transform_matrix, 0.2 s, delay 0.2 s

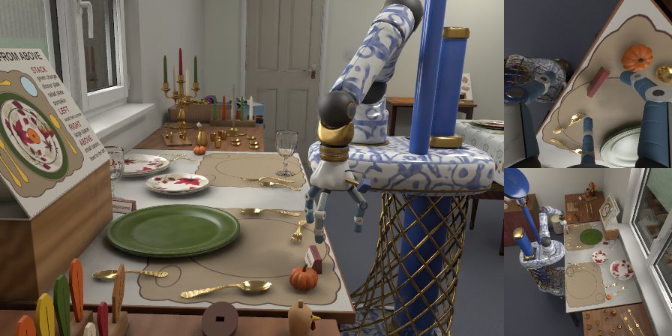R 236 479 94, 0 0 -100, 100 5 0, 106, tips 0 -61 147, 53 31 147, -52 30 147. Base. Camera 406 1384 457, 0 -97 -25, -100 0 2
matrix: -0.050 0.999 0.000 0.236 0.999 0.050 -0.001 0.479 -0.001 0.000 -1.000 0.094; gripper: 0.106; thumb: 0.000 -0.061 0.147; index: 0.053 0.031 0.147; middle: -0.052 0.030 0.147
base: 0.000 0.000 0.000

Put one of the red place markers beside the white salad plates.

matrix: -0.032 0.999 0.000 0.235 0.999 0.032 0.000 0.479 0.000 0.000 -1.000 0.073; gripper: 0.102; thumb: 0.000 -0.059 0.147; index: 0.051 0.030 0.147; middle: -0.051 0.030 0.147
